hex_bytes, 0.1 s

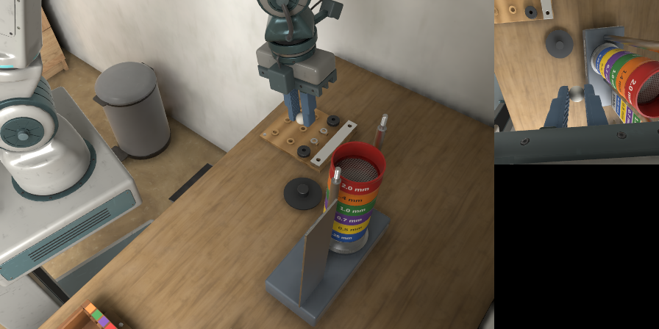R 58 549 520, 12 99 -10, 76 -16 -64, 18. Base. Camera 822, -4 79 61, 100 5 0

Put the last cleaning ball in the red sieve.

7B890B7CC7D97FD800DDD800800800
